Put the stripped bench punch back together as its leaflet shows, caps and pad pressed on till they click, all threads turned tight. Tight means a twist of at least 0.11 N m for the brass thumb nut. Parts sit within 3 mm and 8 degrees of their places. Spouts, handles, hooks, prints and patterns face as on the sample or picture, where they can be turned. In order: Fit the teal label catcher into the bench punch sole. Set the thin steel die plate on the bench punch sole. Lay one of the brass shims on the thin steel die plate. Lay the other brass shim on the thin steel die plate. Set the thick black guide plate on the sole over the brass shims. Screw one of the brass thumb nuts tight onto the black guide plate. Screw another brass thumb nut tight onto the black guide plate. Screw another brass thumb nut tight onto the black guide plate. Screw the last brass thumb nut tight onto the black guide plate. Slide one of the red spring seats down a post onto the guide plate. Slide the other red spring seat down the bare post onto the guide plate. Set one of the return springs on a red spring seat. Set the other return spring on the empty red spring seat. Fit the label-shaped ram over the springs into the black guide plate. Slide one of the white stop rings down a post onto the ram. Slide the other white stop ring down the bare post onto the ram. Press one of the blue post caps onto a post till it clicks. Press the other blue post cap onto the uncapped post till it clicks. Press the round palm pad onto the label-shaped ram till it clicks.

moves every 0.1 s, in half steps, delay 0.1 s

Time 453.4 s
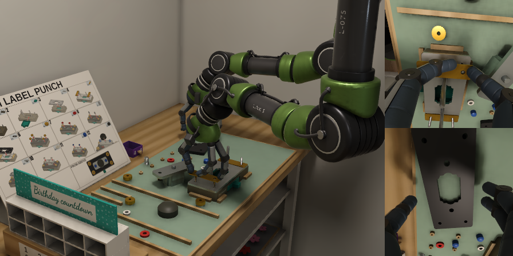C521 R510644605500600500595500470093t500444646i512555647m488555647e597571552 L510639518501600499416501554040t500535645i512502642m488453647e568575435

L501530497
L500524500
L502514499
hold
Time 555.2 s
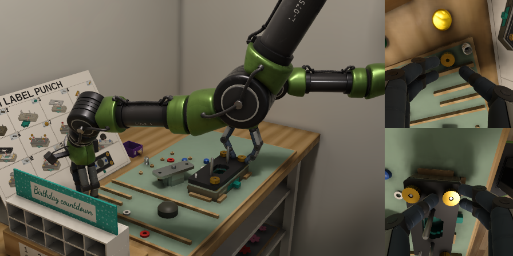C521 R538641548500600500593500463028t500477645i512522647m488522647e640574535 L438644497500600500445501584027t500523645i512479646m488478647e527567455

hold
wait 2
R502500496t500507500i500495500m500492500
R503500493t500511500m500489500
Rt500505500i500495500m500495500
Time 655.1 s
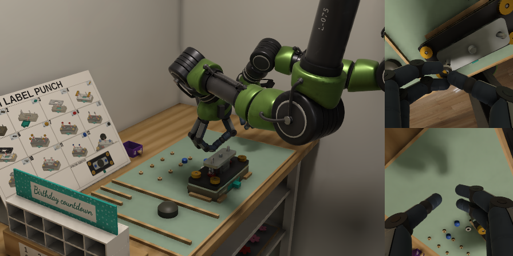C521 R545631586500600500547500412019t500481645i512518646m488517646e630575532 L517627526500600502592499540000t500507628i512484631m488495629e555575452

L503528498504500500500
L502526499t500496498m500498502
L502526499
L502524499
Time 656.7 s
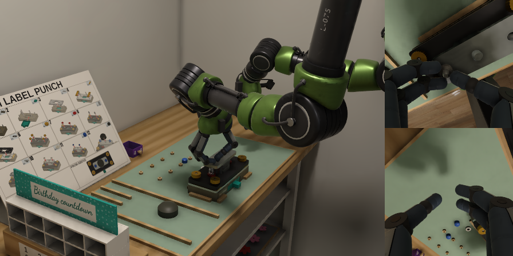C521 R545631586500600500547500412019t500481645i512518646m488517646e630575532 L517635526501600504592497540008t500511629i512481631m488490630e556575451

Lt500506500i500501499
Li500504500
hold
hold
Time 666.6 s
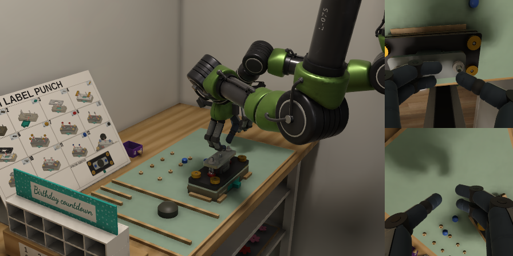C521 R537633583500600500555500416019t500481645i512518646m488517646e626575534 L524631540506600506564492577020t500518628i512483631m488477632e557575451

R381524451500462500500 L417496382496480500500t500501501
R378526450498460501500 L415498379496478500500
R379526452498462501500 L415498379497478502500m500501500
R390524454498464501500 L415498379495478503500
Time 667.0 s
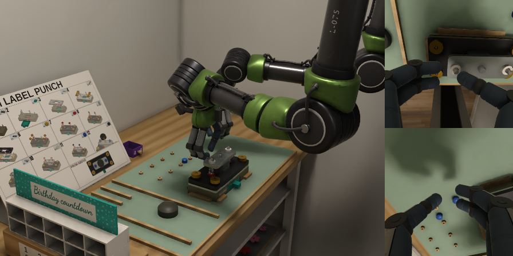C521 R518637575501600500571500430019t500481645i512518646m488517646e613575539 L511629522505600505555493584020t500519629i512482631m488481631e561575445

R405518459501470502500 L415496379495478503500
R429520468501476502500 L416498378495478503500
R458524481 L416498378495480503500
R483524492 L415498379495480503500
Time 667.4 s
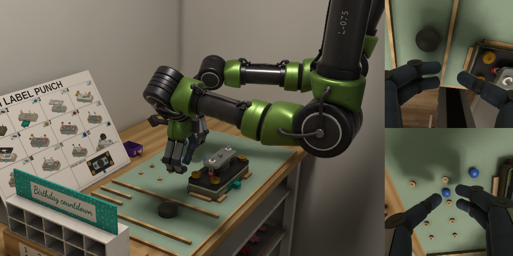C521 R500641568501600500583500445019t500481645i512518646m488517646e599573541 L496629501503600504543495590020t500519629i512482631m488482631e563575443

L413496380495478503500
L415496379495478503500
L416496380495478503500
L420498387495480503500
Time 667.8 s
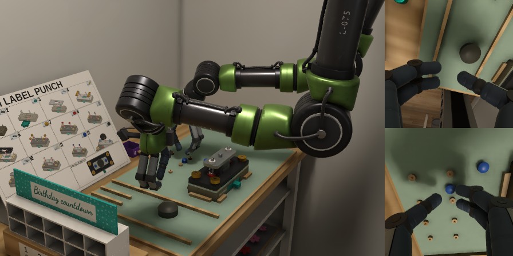C521 R498644567500600500585500447019t500481645i512518646m488517646e596572541 L481629481502600503532497595020t500519629i512482631m488482631e559575443

L428498401497482502500
L444502424497488502500
L467514454498492501500
L486518478
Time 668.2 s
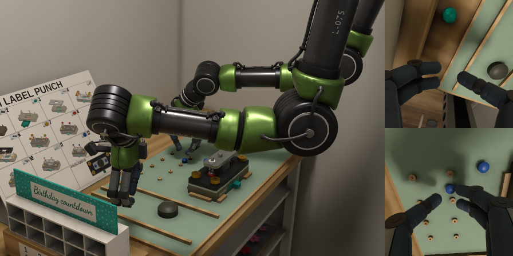C521 R498644567500600500585500447019t500481645i512518646m488517646e596572541 L468629463501600501521499598020t500519629i512482631m488482631e551575443

L498514492498498501500
hold
L503500501
hold
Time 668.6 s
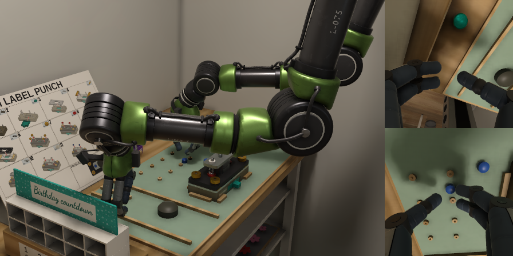C521 R498644567500600500585500447019t500481645i512518646m488517646e596572541 L466631460500600500520499598020t500519629i512482631m488482631e549574442

R502500499
hold
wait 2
L502498503
hold
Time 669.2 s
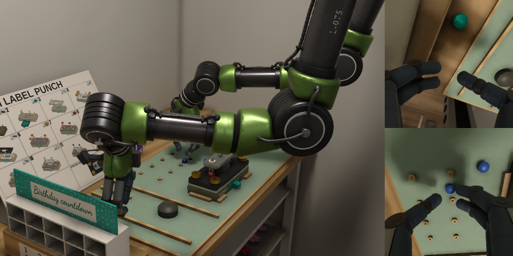C521 R498644567500600500585500447019t500481645i512518646m488517646e596572541 L466631460500600500520500598020t500519629i512482631m488482631e549574442

hold
hold
R502510499500498500500
R502520499
R502530499
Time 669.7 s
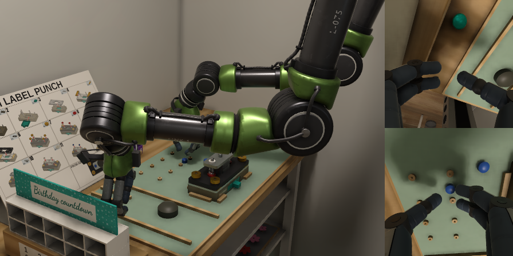C521 R498645567500600500585500447019t500481645i512518646m488517646e596572541 L466631461500600500520500598020t500519629i512482631m488482631e549574442

R502534499
R502530499
R503524501
R503514501
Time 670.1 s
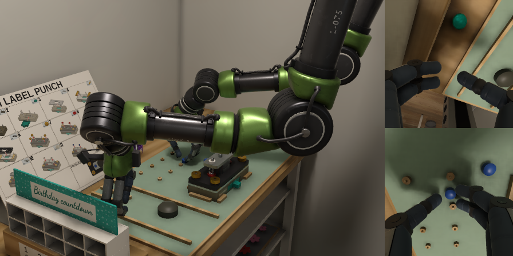C521 R498650567500600500585500448019t500481645i512518646m488517646e595572542 L466631461500600500520500598020t500519629i512482631m488482631e549574442

hold
hold
Rt500504500i500497500m500497500
Rt500505500i500496500m500496500
Rt500505500
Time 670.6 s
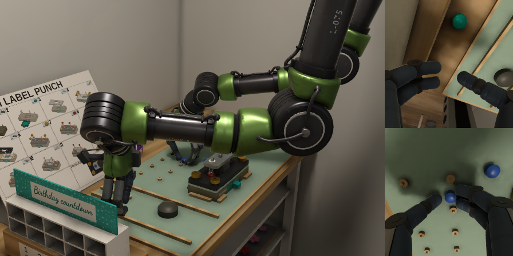C521 R498652567500600500585500448018t500482646i512517646m488517646e594571542 L466631461500600500520500598020t500519629i512482631m488482631e549574442

Rt500505500i500496500m500496500
Rt500505500i500496500m500496500
Rt500501499i500496500m500496500
Rt500503499i500499500m500499500
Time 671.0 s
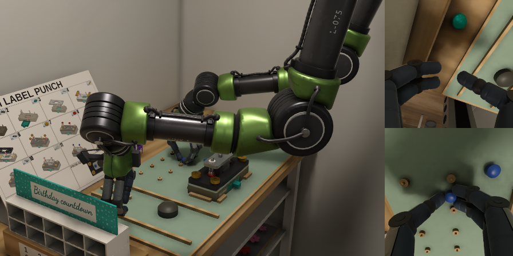C521 R497652567500600500585500448010t500486646i512513647m488513646e594571542 L466631461500600500520500598020t500519629i512482631m488482631e549574442

Rt500506498i500498499m500498499
Rt500509497i500497498m500497498
Rt500507497i500496498m500496498
Rt500507497i500495498m500495498
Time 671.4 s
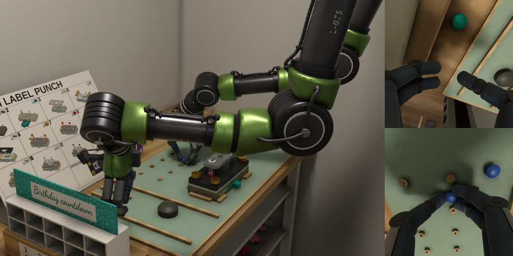C521 R498652567500600500585500448008t500488646i512513646m488512646e594571542 L466631461500600500520500598020t500519629i512482631m488482631e549574442

Rt500506498
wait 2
R503486501
R504472500
R515452491
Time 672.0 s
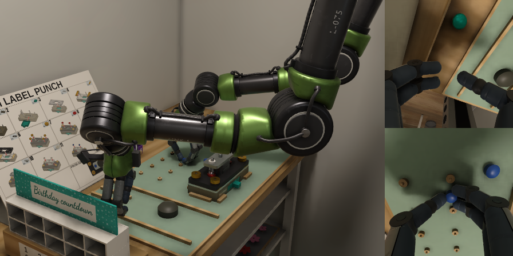C521 R498652567500600500585500448007t500488645i512513646m488512646e594571542 L466631461500600500520500598020t500519629i512482631m488482631e549574442

R530440480
R553428463
R572424449
R587422440
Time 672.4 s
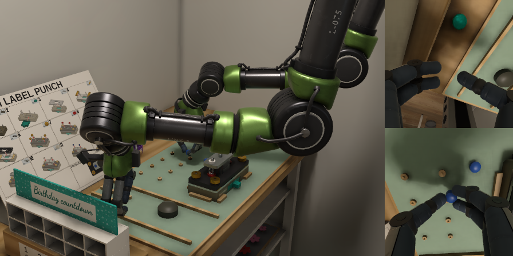C521 R502643564500600500585500448007t500488645i512513646m488512646e601573540 L466631461500600500520500598020t500519629i512482631m488482631e549574442

R592420435
R590422436
R586426441
R574436448
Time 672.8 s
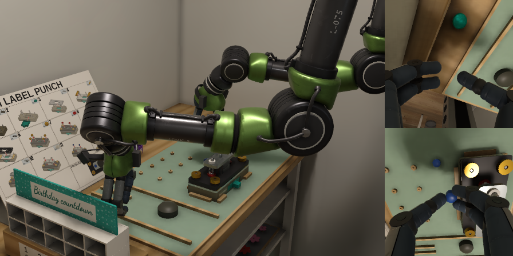C521 R516629554500600500585501448007t500488645i512513646m488512646e618575537 L466631461500600500520500598020t500519629i512482631m488482631e549574442

R561452458
R540478473
R522504486 L502498499
R509512495
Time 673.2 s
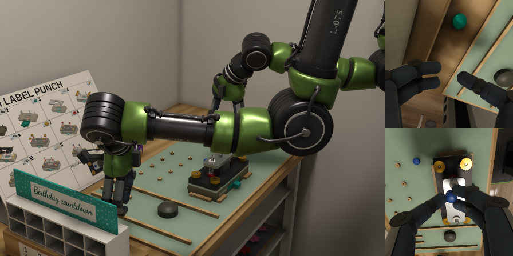C521 R527621546500600500585500448007t500488645i512513646m488512646e628575537 L466631461500600500520500598020t500519629i512482631m488482631e549574442

hold
hold
hold
hold
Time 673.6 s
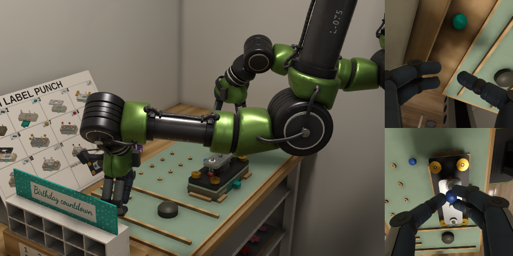C521 R528622546500600500585500448007t500488645i512513646m488512646e629575537 L466631461500600500520500598020t500519629i512482631m488482631e549574442

hold
R500510500498500501500
R500522500496500500500
R500532500
R501536502
R503532501498500501500
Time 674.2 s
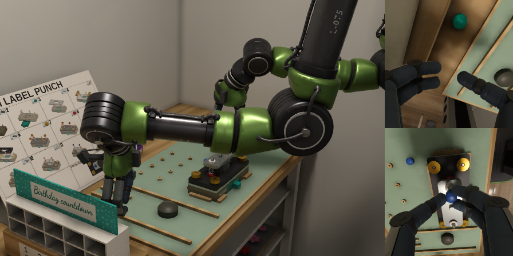C521 R527625545500600498585499448007t500488645i512513646m488512646e629575537 L466631461500600500520500598020t500519629i512482631m488482631e549574442

R503526501
hold
R502506499
hold
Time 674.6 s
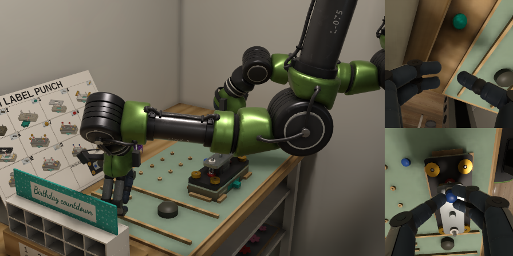C521 R528630545500600498585499448007t500488645i512513646m488512646e629575537 L466631461500600500520500598020t500519629i512482631m488482631e549574442

hold
Rt500503499i500497499m500497499
Rt500499500i500500501m500501500
Rt500498500i500502500m500502500
Rt500497500i500503500m500503500
Rt500497500i500504500m500504500
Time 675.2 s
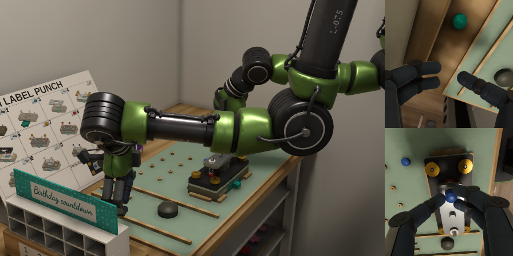C521 R527630545500600498585499448010t500486645i512514647m488514646e629575537 L466631461500600500520500598020t500519629i512482631m488482631e549574442

Ri500503500m500503500
Rt500497500i500501500m500501500
hold
R503496501
R504488500503500501500
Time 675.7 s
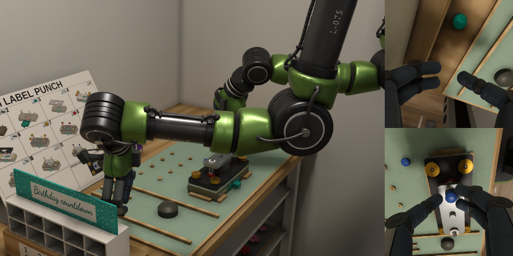C521 R527630545500600498585499448017t500482645i512517647m488517646e629575537 L466631461500600500520500598020t500519629i512482631m488482631e549574442

R506482499
R505478497
R505482497502500499500
R503488498
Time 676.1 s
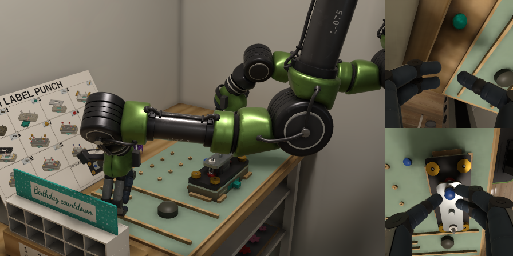C521 R528628545500600499585500448018t500482645i512517647m488516646e630575537 L466631461500600500520500598020t500519629i512482631m488482631e549574442

hold
hold
Rt500505500i500495500m500496500
hold
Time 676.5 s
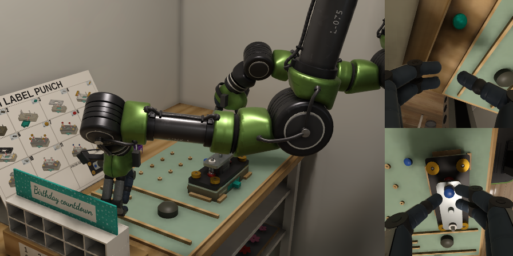C521 R528627545500600499585500448017t500482645i512517647m488516646e629575537 L466631461500600500520500598020t500519629i512482631m488482631e549574442

Rt500505500i500495500m500496500
Rt500505500i500495500m500496500
Rt500505500i500495500m500496500
Rt500505500i500495500m500496500
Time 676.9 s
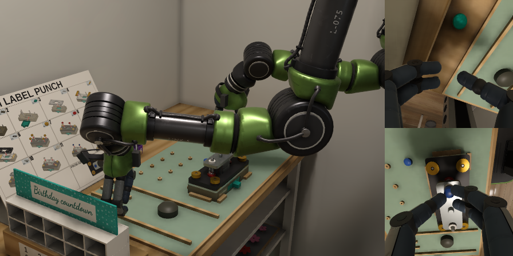C521 R528627545500600499585500448005t500489646i512510647m488511646e629575537 L466631461500600500520500598020t500519629i512482631m488482631e549574442

Rt500505500i500495500m500496500
Ri500496500m500496500
R503504501m500496500
R503512501t500508496i500493497m500494498
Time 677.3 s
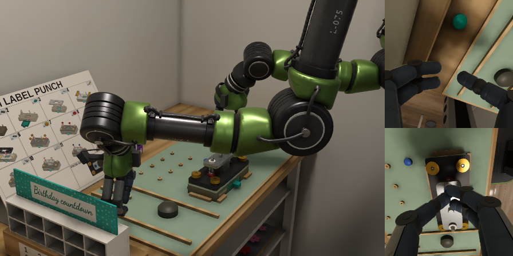C521 R528627545500600499585500448000t500494646i512505647m488507646e629575537 L466631461500600500520500598020t500519629i512482631m488482631e549574442

R501520502t500518490i500485493m500487494
R498526501t500523486i500482490m500484491
R501532502t500517490i500487493m500488494
R504536500t500512494i500492496m500493497
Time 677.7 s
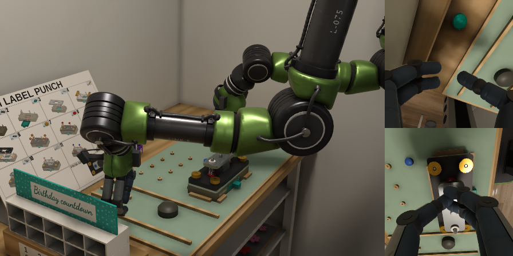C521 R527629546499600500585501448000t500498643i512501645m488502645e629575537 L466631461500600500520500598020t500519629i512482631m488482631e549574442

R506536499
Ri500492497m500493497
R508530498t500512495m500492497
R510520497t500513494i500491496m500492496
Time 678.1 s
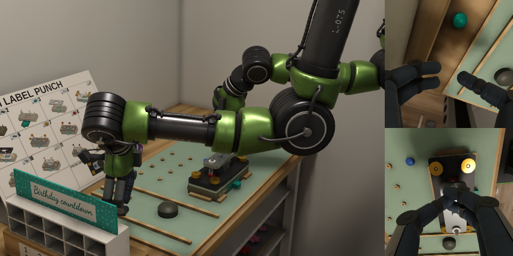C521 R526629546499600500585501448000t500499642i512500644m488502644e628575537 L467631460500600500520500598020t500519629i512482631m488482631e549574443

R511510495i500490496m500491496
R513496494t500514493
R515486493t500515492i500489495m500490495
R513480494t500516491i500488494m500489494
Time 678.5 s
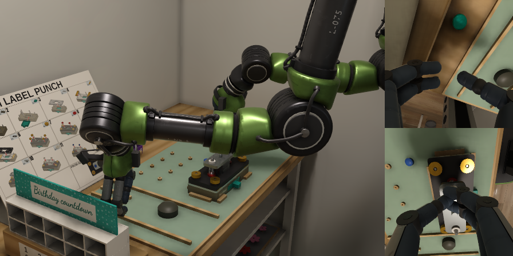C521 R527629546500600500585500448000t500498643i512501645m488502645e628575537 L466632461500600500520500598020t500519629i512482631m488482631e549574442

R510480497t500514492i500490494m500491495
Rt500502498i500500498m500500499
Rt500488502i500511501m500511502
Rt500484503i500515502m500514502
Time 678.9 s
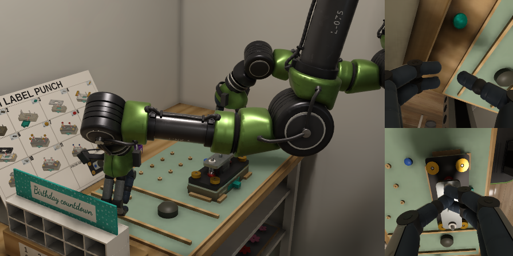C521 R528626545500600499585500448000t500497643i512503645m488504645e629575537 L467631460500600500520500598020t500519629i512482631m488482631e549574442

Ri500513502
hold
Rt500497500
hold
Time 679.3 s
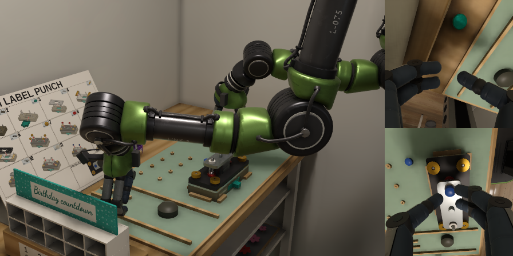C521 R528626545500600499585499448017t500483646i512517647m488517647e629575537 L466631461500600500520500598020t500519629i512482631m488482631e549574442

hold
hold
R499488503500504500500t500499500i500501500m500501500
R496482509500512500500
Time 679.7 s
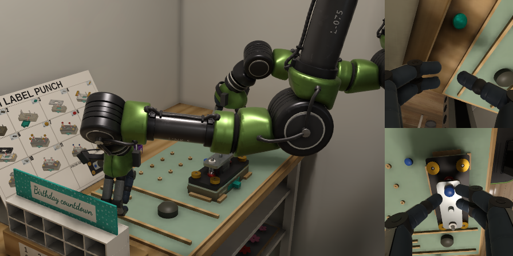C521 R528626545500600499585499448018t500482646i512517647m488517647e629575537 L466631461500600500520500598020t500519629i512482631m488482631e549574442

R487488524500530500500
R478502541500550500500
R469514554501566502500
R465520561503574501500
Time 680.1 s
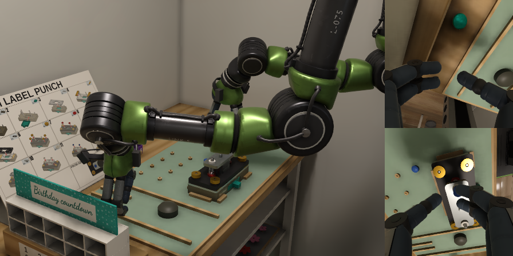C521 R525625550500600499573499432020t500481646i512518647m488518647e625575537 L466631461500600500520500598020t500519629i512482631m488482631e549574442

R463522562502578499500
R463524562502578499500
R465530561502578499500
R467540557503572501500
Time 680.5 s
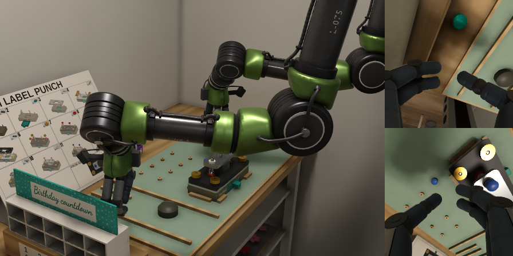C521 R519629560500600499536499407020t500481646i512518647m488518647e613575537 L466631461500600500520500598020t500519629i512482631m488482631e549574442

R477556542501554502500
R487570524501532502500
R497568511
R502554503
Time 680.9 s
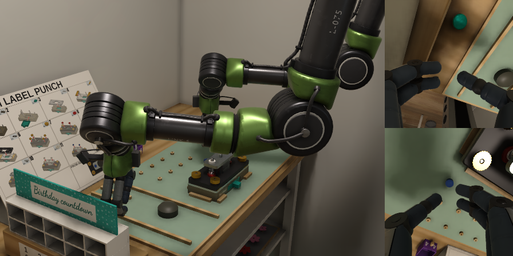C521 R515639567500600500507500400020t500481646i512518647m488518647e602573539 L466631461500600500520500598020t500519629i512482631m488482631e549574442

R503530501
R502514499
hold
hold
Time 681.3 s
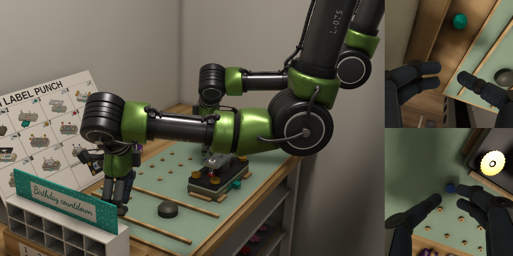C521 R515644567500600500506500400020t500481646i512518647m488518647e600573539 L466631461500600500520500598020t500519629i512482631m488482631e549574442

hold
R503510501
R503520498
R503530498
R502534499
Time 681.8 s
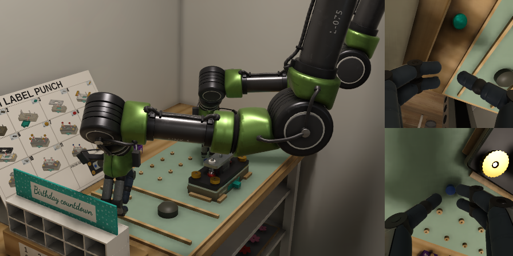C521 R515647567500600500506500400020t500481646i512518647m488518647e600573539 L466631461500600500520500598020t500519629i512482631m488482631e549574442

R502530499
R503524501500500500500
R503514501
hold
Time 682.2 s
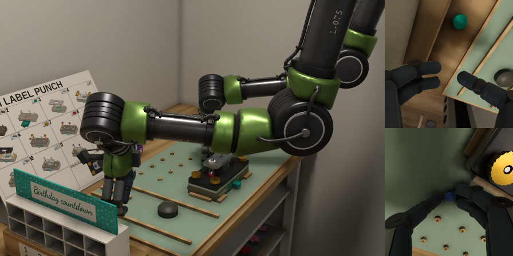C521 R515652567500600500506500400020t500481646i512518647m488518647e599573539 L466631461500600500520500598020t500519629i512482631m488482631e549574442

hold
Rt500504500i500495500m500495500
Rt500505500
Rt500505500i500494500m500494500
Rt500505500i500493499m500494500
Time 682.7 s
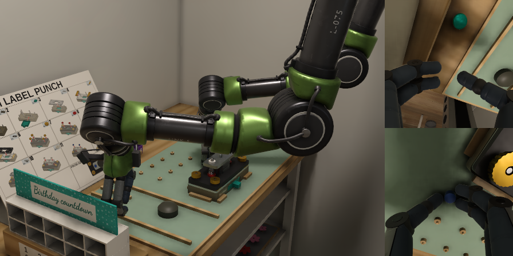C521 R515652567500600500506500400015t500484646i512517647m488515647e598573539 L466631460500600500520500598020t500519629i512482631m488482631e549574442

Rt500505500i500493499m500494500
Rt500500499i500493499m500499499
Rt500503499i500499500m500496499
Rt500506497i500497498m500494497
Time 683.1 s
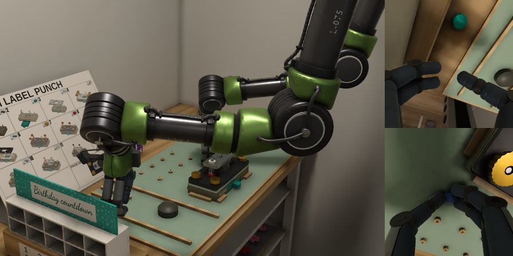C521 R515652567500600500506500400009t500487646i512512647m488513648e598573539 L466631460500600500520500598020t500519629i512482631m488482631e549574442

Rt500509497i500496498m500492497
hold
hold
R503484501
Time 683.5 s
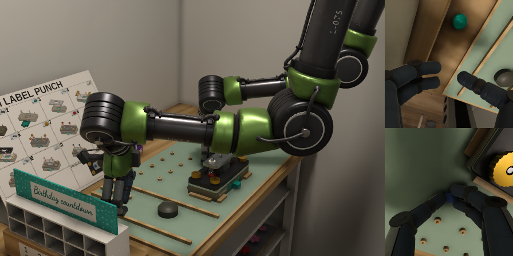C521 R515652567500600500506500400007t500488645i512511647m488512647e598573539 L466631461500600500520500598020t500519629i512482631m488482631e549574442

R502466499
R501440495
R503422482
R504416453
